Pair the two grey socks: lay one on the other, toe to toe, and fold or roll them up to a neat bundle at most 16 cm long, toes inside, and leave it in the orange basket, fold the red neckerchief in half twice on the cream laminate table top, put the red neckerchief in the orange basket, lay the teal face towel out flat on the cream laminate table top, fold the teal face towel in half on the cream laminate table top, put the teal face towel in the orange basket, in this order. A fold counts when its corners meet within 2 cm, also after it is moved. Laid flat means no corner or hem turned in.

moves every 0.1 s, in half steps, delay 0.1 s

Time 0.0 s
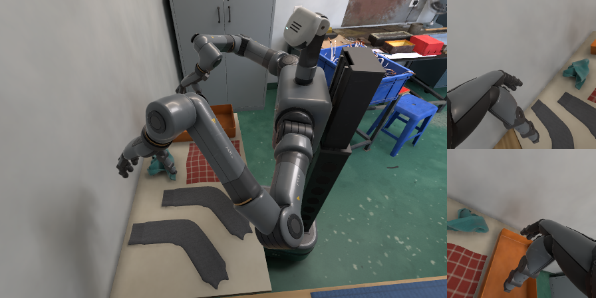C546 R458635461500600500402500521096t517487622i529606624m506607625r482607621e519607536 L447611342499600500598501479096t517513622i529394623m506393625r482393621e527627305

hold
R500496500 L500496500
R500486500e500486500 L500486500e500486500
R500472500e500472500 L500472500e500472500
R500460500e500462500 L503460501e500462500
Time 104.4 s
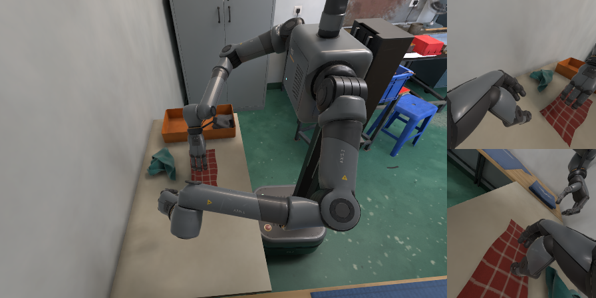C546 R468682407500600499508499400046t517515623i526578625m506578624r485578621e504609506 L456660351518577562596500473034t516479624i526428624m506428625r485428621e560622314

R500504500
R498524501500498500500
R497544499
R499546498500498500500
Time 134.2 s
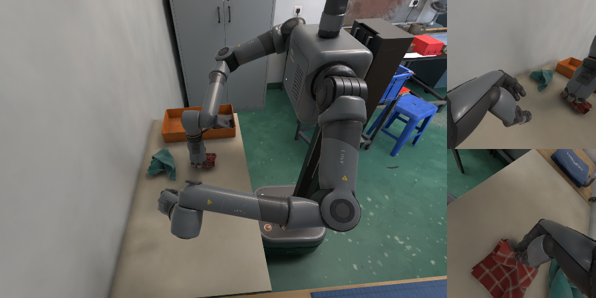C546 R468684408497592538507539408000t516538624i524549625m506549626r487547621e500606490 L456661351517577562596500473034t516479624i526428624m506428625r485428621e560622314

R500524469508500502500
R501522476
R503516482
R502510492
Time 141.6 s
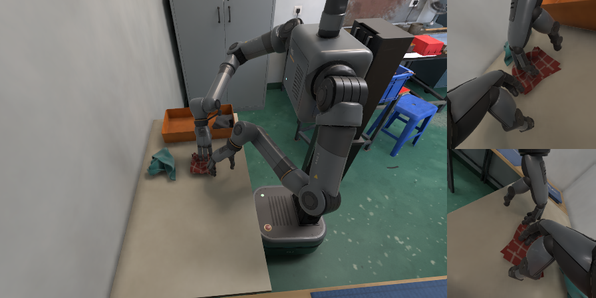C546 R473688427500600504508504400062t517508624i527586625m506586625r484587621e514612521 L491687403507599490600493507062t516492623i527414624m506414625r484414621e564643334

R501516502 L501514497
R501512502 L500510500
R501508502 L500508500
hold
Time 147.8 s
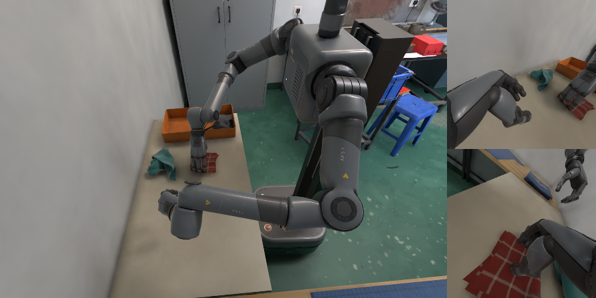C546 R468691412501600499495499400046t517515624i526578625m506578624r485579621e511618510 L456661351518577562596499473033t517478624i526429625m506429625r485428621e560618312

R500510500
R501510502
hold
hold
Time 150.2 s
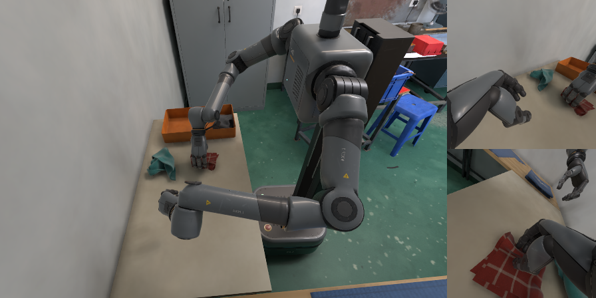C546 R468692415500600499495499400021t517526623i525563625m506564624r486565621e512618512 L456661351518577562596499473033t517478624i526429625m506429625r485428621e560618312

R501508509t500504500i499494499m500495500r500496500
R500508512t500504500m500495500r500496500
R500508512t500504500i500495500m500495500r500496500
R501508509t500504500i500495500m500495500r500496500
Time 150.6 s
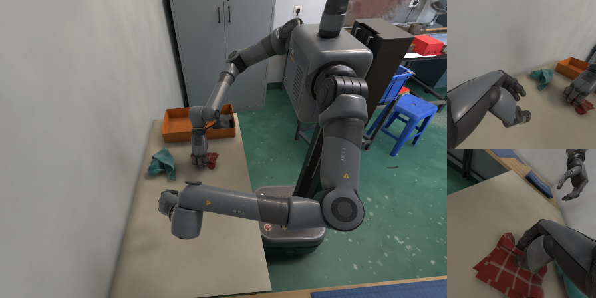C546 R468692416500600499495499400009t516532623i524557625m506557624r486560621e512618513 L456661351518577562596499473033t517478624i526429625m506429625r485428621e560618312

Rt500503500i500495500m500495500r500495500
R502510506t500504500i499494499m500494499r500495500
Rt501501500i499493499m500494499r500495500
Rt501510497i499493497m500496498r501493500
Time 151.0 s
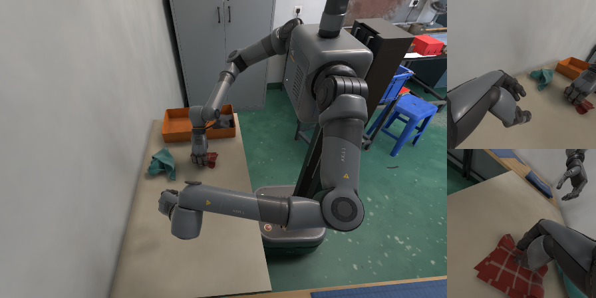C546 R468692417500600499495499400004t516533624i524554625m506554625r487555621e513618514 L456661351518577562596499473033t517478624i526429625m506429625r485428621e560618312

Rt503524491i499486494m500492496
Rt505536484i498480490m500489494
Rt505536483i498479490
hold
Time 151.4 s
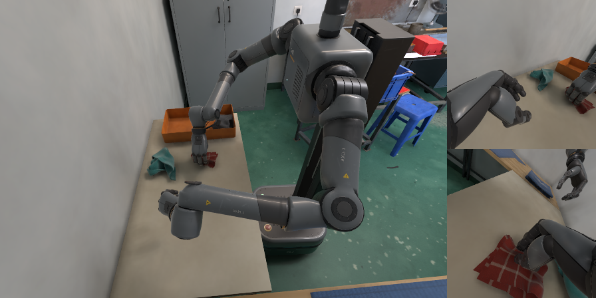C546 R468692417500600499495499400001t516535623i524552625m506553625r487549621e513618514 L456661351518577562596499473033t517478624i526429625m506429625r485428621e560618312

Rt505534484
R499498503m500488494
R498490508t505535484
R498478515i498478490
R498462520m500487493
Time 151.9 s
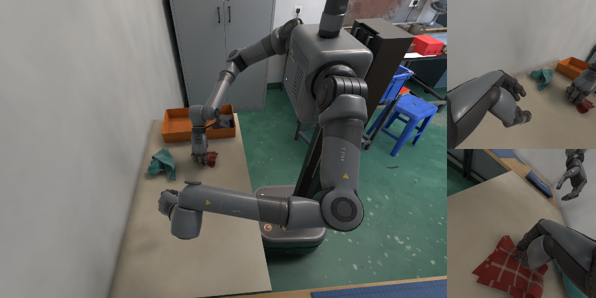C546 R468691418500600499495499400000t516536623i524552625m506553626r487549621e513617515 L456661351518577562596499473033t517478624i526429625m506429625r485428621e560618312

R499452522i498477489
R499456517t505535483i498477489m500486493
R498470511
R499486506i498477489
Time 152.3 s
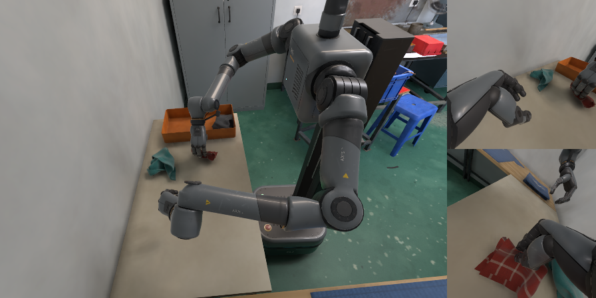C546 R468683422500600499495499400000t516536623i524552625m506553626r487549621e513613520 L456661351518577562596499473033t517478624i526429625m506429625r485428621e560618312

hold
hold
hold
R499484506504500500500
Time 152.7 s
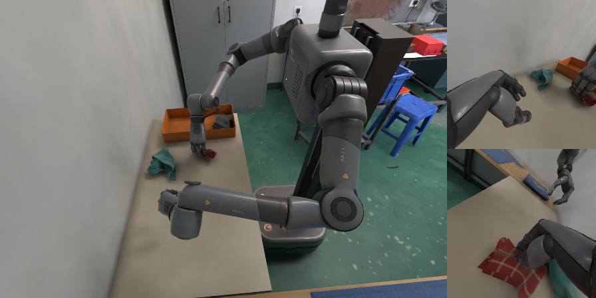C546 R468680423500600499495499400000t516536624i524552625m506553626r487548621e513612521 L456661351518577562596499473033t517478624i526429625m506429625r485428621e560618312

R499466513511500498500
R498444523515502498500
R499430532518506498500
R497430537518518498500
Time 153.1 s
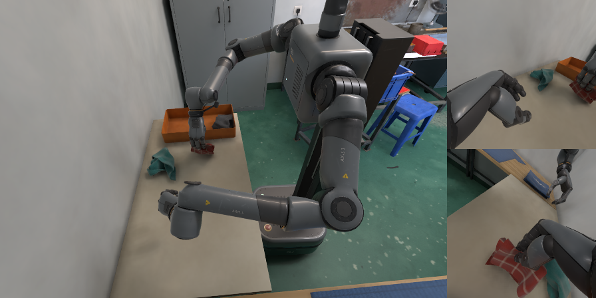C546 R467671426501600507494507400000t516536624i524552625m506553626r487548621e512608522 L456661351518577562596499473033t517478624i526429625m506429625r485428621e560618312

R498440542515528498500
R499452543511534495500
R499462543510536496500e515470531
R500466540508538497500e518472532
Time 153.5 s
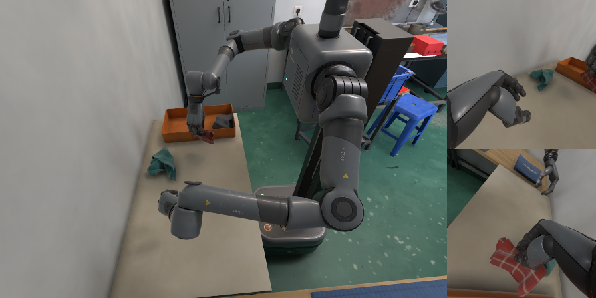C546 R467659436506598517473518405000t516536623i524552625m506553626r487548621e513600528 L456661351518576562596499473033t517478624i526429625m506429625r485428621e560618312

R500466540508538497500e515472528
R500468540507538496500
R499472543505538497500
R500476545505538497500
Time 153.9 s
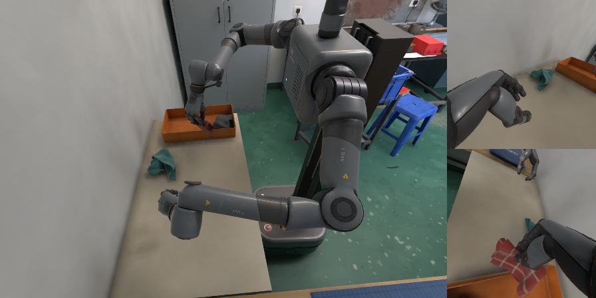C546 R467652445513597519448523417000t516536623i524552625m506553626r487548621e516594534 L456661351518577562596499473033t517478624i526429625m506429625r485428621e560619312

R499482548505538497500
R500488549505536497500
R499494550505536497500
R498498553504538495500
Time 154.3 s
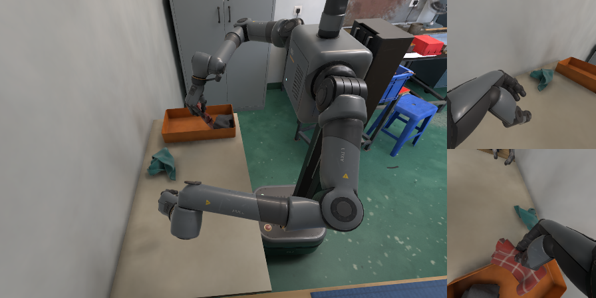C546 R468649454519597517430526433000t516536623i524552625m506553626r487548621e522591540 L456661351518577562596499473033t517478624i526429625m506429625r485428621e560619312

R499502555502538496500
R500504557502538496500
R500504557502538496500
R500504557504538495500
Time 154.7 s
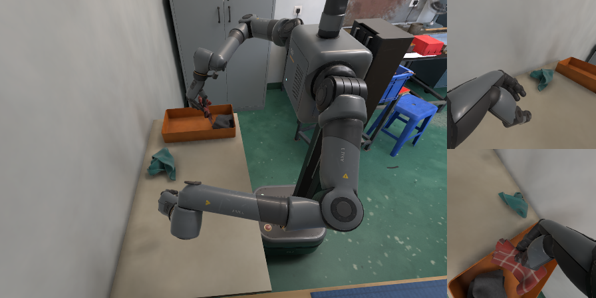C546 R468649467527595512414530459000t516536623i524552625m506553626r487548621e528588545 L456661351518577562596499473033t517478624i526429625m506429625r485428621e560619312

R499504555504538495500
R499512555502536496500
R499524550502532496500
R500546538502524496500
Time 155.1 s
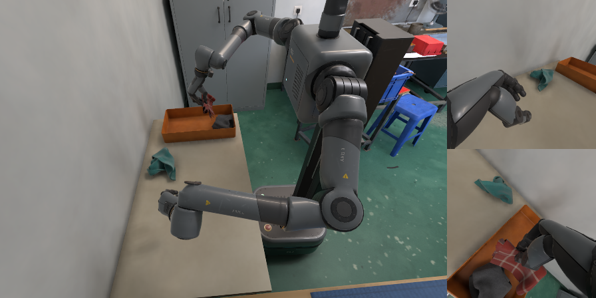C546 R467651478533594505407533484000t516536623i524552625m506553626r487549621e534586548 L456661351518576562596499473033t517478624i526429625m506429625r485428621e560619312

R499568522502516496500
R498578508501506494500e490528492
R494576502501502494500
R483564499501500494500
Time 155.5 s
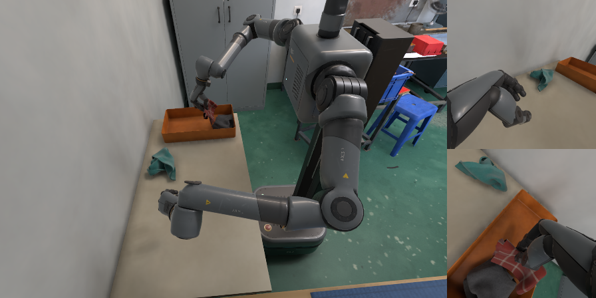C546 R467665483537593503407537494000t516536623i524552625m506553626r487549621e534590548 L456661351518577562596499473033t517478624i526429625m506429625r485428621e560618312

R476554499500500493500
R466544498
R460540497501500502500
R460538497499500510500
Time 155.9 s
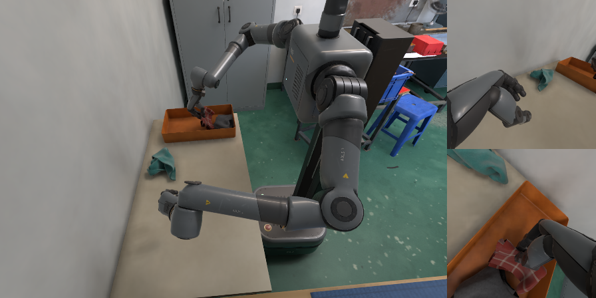C546 R461677482540591503409541494000t516536623i524552625m506553626r487549621e529597544 L456661351518577562596499473033t517478624i526429625m506429625r485428621e560618312

R464534499499500517500
R476526499498500520500
R483518499498500520500
R488516500498500520500
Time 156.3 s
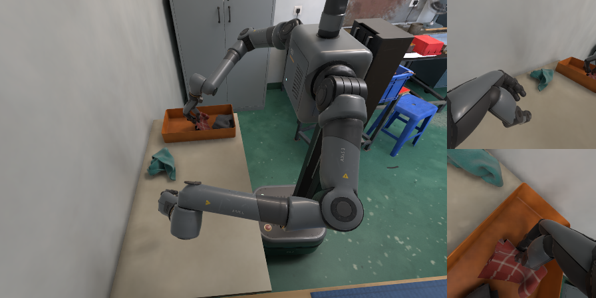C546 R454683482530595502405530494000t516536623i524552625m506553626r487549621e528602541 L456661351518577562596499473033t517478624i526429625m506429625r485428621e560618312

R490512499498500520500
R493512500500500519500
R493510500499500517500
R494510499498500515500
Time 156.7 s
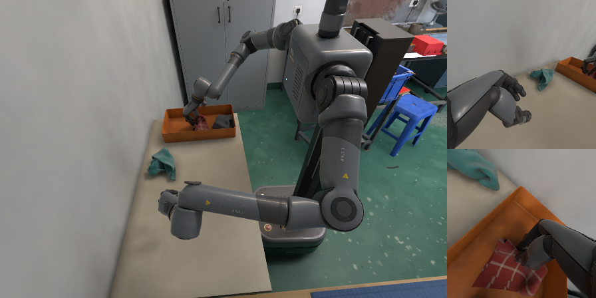C546 R451686482516599502402516494000t516536623i524552625m506553626r487549621e531606542 L456661351518577562596499473033t517478624i526429625m506429625r485428621e560618312

R497508499500500514500
R497508499499500513500
R497508499499500513500
R497506499499500513500
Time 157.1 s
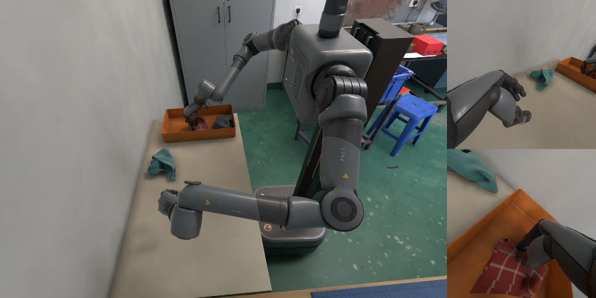C546 R450688481506600501400506493000t516536623i524552625m506553626r487549621e534609542 L456661351518577562596499473033t517478624i526429625m506429625r485428621e560618312

R498506501499500510500
hold
hold
hold
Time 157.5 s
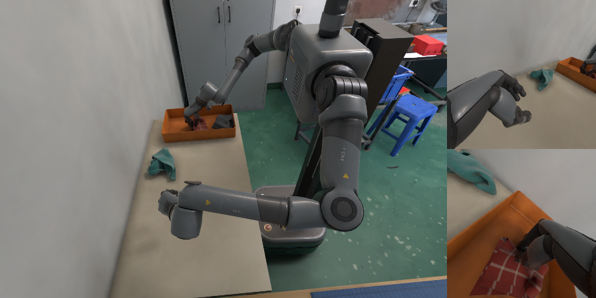C546 R449689481501600500400501493000t516536623i524552625m506553626r487549621e536611543 L456661351518577562596499473033t517478624i526429625m506429625r485428621e560618312

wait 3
R500502500
R500506500
R500508500
hold
hold
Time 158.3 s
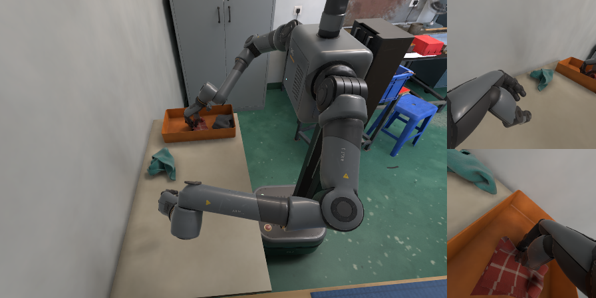C546 R449690481501600500400501493000t516536623i524552625m506553626r487549621e536611542 L456661351518577562596499473033t517478624i526429625m506429625r485428621e560618312

R500506500
hold
hold
R501504502
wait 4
R498504501t504526489i499485493m500493495r500505501
R496504500t502502498i501506499m500511499r499517502
